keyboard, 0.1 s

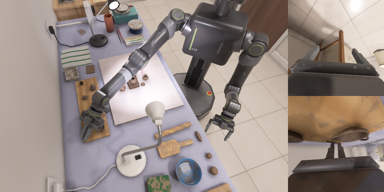R -280 783 268, -41 61 -67, 85 -1 -53, 11. L 457 964 350, -23 87 -45, 89 0 -45, 110. Camera 1558, 1 84 55, 100 -1 0

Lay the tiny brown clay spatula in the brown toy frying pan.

R> r6 x2
